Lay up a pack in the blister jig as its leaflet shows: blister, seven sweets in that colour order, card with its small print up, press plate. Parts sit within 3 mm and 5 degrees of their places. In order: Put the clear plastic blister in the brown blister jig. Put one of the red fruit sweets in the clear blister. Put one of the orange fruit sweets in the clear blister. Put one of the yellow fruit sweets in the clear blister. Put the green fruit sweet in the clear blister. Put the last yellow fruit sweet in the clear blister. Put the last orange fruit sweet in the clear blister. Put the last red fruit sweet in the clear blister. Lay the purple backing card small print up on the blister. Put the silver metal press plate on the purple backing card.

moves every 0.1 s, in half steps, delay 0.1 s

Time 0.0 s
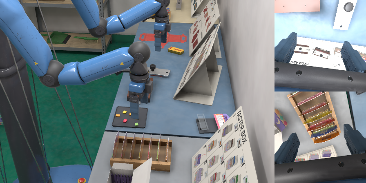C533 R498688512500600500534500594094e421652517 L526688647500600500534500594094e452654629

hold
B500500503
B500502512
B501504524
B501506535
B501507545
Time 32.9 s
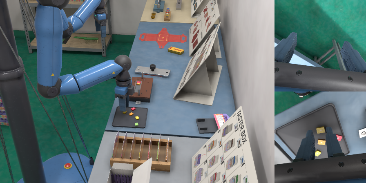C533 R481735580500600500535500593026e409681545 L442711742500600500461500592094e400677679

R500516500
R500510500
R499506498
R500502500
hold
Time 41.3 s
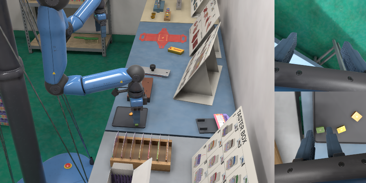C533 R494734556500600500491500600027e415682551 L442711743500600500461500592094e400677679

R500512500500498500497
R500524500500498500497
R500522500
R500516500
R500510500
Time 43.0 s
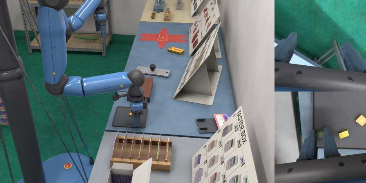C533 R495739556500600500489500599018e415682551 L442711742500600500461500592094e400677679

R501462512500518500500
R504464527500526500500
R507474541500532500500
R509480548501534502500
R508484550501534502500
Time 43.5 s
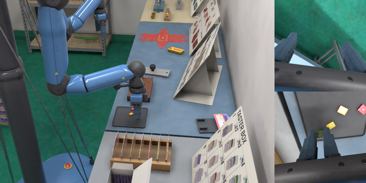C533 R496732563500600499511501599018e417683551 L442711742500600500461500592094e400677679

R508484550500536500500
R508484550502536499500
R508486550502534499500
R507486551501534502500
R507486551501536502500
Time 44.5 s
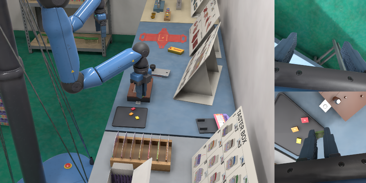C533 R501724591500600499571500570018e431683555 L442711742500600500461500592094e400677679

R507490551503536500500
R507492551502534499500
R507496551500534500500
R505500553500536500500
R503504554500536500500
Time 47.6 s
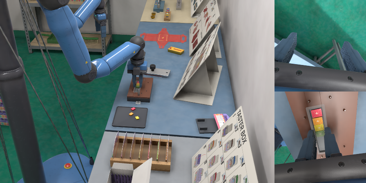C533 R497733627500600500599500489021e441679570 L442711742500600500461500592094e400677679

R512472479500472500500
R517478471500466500500
R519482465500462500500
R518486463498462501500
R518488463498464501500
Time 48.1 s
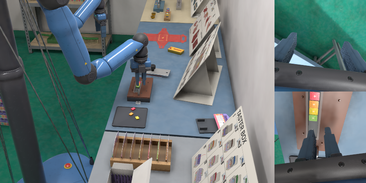C533 R501726620500600500598500519021e442680568 L442711742500600500461500592094e400677679

R518490463500464500503
R515490463500462500500
R513490462500462500500
R511492460499464498500
R507494458499464498500
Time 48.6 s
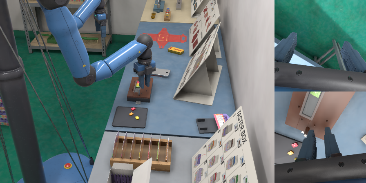C533 R505724610500600501585500552021e441680564 L442711743500600500461500592094e400677679

R500496458500464500500
R493498459500464500500
R489502459498462501500
R487504460498462501500
R487504460500464500500
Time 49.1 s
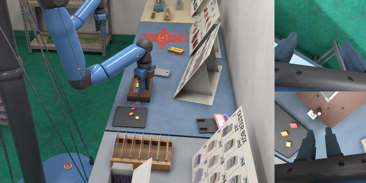C533 R504723598500600500562500579024e437682560 L442711742500600500461500592094e400677679

R489506459500464500500
R490506458500464500500
R491506460499464498503
R491508460499462498500
R491508460500462500500
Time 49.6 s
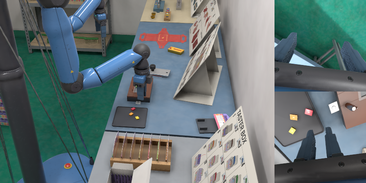C533 R501725587500600500531500595024e430683555 L442711742500600500461500592094e400677679

R490508461498464501500
R487508460498464501500
R487510460500462500500
R488510462500462500500
R488512462499464498500
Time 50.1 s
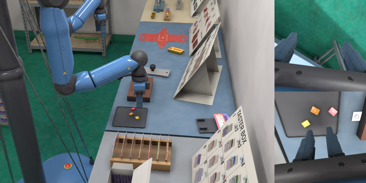C533 R498728576500600500495500600027e424683552 L442711742500600500461500592094e400677679

R491514462499464498500
R491520470500464500500
R493526480500468500500
R498520490498482501500
R499510496
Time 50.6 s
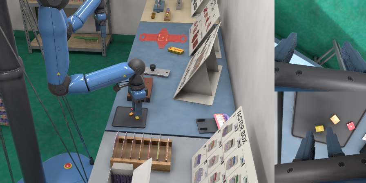C533 R495733568500600500464500593027e418683551 L442711742500600500461500592094e400677679

hold
hold
hold
R500512500500502500497
R501526502500504500497
R498524501
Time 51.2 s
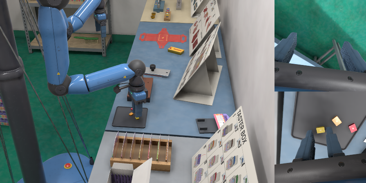C533 R495735568500600500464500593027e418683551 L442711742500600500461500592094e400677679

R500516500
R500510500
R500506500
hold
hold
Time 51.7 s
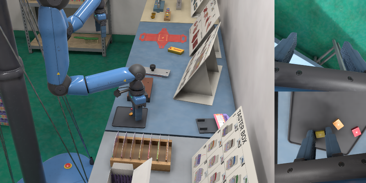C533 R495739568499600500465500594024e418683551 L442711742500600500461500592094e400677679

R500500500502500499491
hold
hold
hold
hold
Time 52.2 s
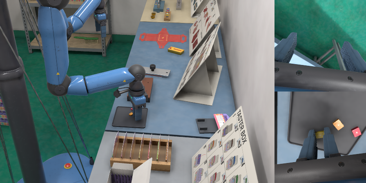C533 R495740568500600500465500594018e417683550 L442711742500600500461500592094e400677679

hold
R500482503500508500500
R499468508500518500500
R495470518498526501500
R492476527498534501500
R492482535500536500500
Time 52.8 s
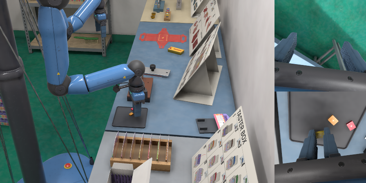C533 R495735570500600500477500597018e418683550 L442711742500600500461500592094e400677679

R494486536502536499500
R494490536502536499500
R492490537501538502500
R492490537501538502500
R491490536500536500500
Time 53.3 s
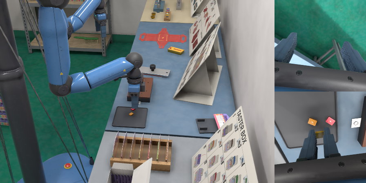C533 R493731580500600500513500599018e420683550 L442711742500600500461500592094e400677679

R492490537500536500500
R494488536500536500500
R494490536500536500500
R492490537502538499500
R492490537503538500500
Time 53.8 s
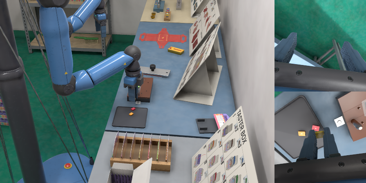C533 R491728590500600499546501589018e423683551 L442711742500600500461500592094e400677679

R492490537501536502500
R494492536500536500500
R495492538500536500500
R497494538500536500500
R499494537500538500500
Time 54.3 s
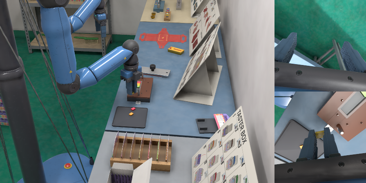C533 R489726601500600499574500567018e427683554 L442711742500600500461500592094e400677679

R502496538503538500500
R505498538503536500500
R507500539500536500500
R510500539500536500500
R514502537500536500500
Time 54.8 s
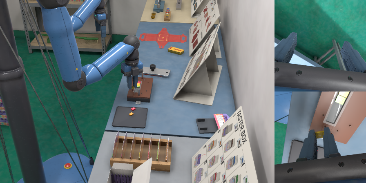C533 R490725612500600500593500537018e432682559 L442711742500600500461500592094e400677679

R516504533500538500500
R517506532502538499500
R517510532502536499500
R514518524500534500500
R510522518500530500500
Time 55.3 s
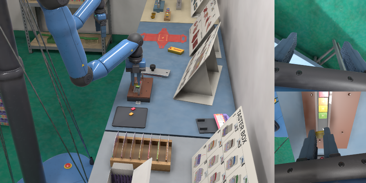C533 R495727621500600500600500502018e438681566 L442711743500600500461500592094e400677679

R504518509500518500500
R502510503
hold
R500500500502500499500
hold
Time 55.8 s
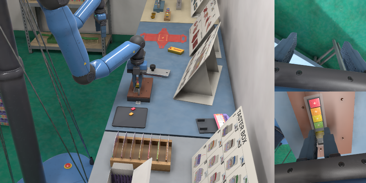C533 R496731624500600500599500487018e440680568 L442711743500600500461500592094e400677679

hold
R500506500
R500512500
R500512500
R500508500
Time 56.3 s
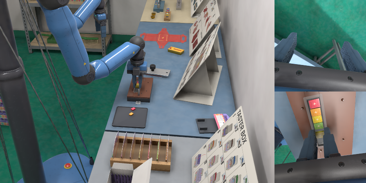C533 R496732624500600500599500487018e440680567 L442711743500600500461500592094e400677679

hold
R500500503500502500510
R500500503500502500503
hold
hold
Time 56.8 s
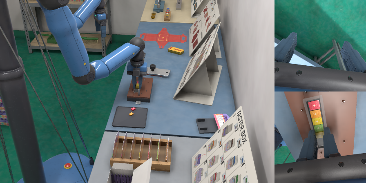C533 R496734624500600500599500486018e440680568 L442711742500600500461500592094e400677679

hold
hold
hold
hold
R499478491500490500500
R497458482500480500500
